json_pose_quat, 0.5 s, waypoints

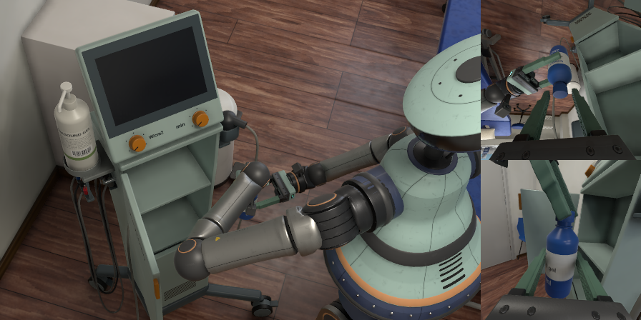R 409 184 849, 14 99 -3, 99 -14 0, 53. L 411 178 931, 46 -26 -85, 47 88 -1, 44. Camera -436 805 2414, 49 -35 -80, -51 -86 5
{"right": {"position": [0.409, 0.184, 0.849], "rotation": [0.456, -0.543, -0.470, -0.525], "gripper": 0.053}, "left": {"position": [0.411, 0.178, 0.931], "rotation": [0.265, 0.233, 0.933, -0.072], "gripper": 0.044}}

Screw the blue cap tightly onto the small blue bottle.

{"right": {"rotation": [0.457, -0.543, -0.470, -0.525], "gripper": 0.048}, "left": {"position": [0.410, 0.176, 0.932], "rotation": [0.093, 0.241, 0.966, -0.028]}}
